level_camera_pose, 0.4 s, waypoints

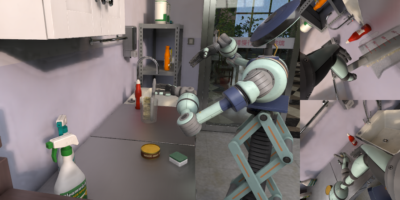R 296 179 1419, -57 46 -68, -55 40 73, 96, tips 15 -12 123, 21 106 124, 4 106 125, -13 107 122. L 34 373 1380, -99 -1 -11, 11 4 -99, 52, tips 15 -13 124, 21 -81 126, 4 -80 125, -12 -80 122. Camera 576, 0 30 95, 100 -1 0
R574545605443546432445540573096t500500500i500500500m500500500r500500500 L508593595401499489511504401052t500500500i500500500m500500500r500500500

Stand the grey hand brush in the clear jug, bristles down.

L524588597401499489511503401087t500519500i500481500m500482500r500482500
